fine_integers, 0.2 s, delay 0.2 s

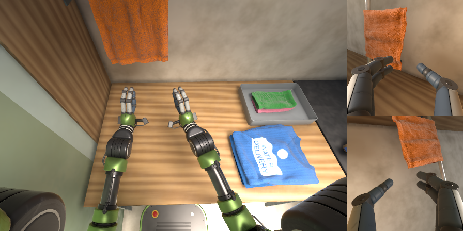R 557 -7 319, 81 36 46, -42 -18 89, 50, tips 0 -34 146, 12 33 147, -12 33 147. L 557 182 320, 89 -7 46, 46 -4 -89, 50, tips 0 34 146, 12 -33 147, -12 -33 147. Base. Head 0 57. Camera 101 6 860, 54 0 -84, 0 -100 0
55666,-696,31887,6932,10674,17524,4993,0,-3428,14565,1152,3281,14669,-1151,3269,14686,55744,18220,32038,-8278,8924,-14758,5001,0,3408,14583,1151,-3292,14672,-1152,-3314,14672,0,0,0,13,10010

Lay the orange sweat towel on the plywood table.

55599,-917,31905,6945,10657,17546,4996,0,-3395,14564,1152,3242,14663,-1152,3230,14680,55699,18013,32110,-8259,8935,-14738,4996,0,3369,14580,1151,-3251,14665,-1152,-3273,14665,-563,3292,253,5,10009
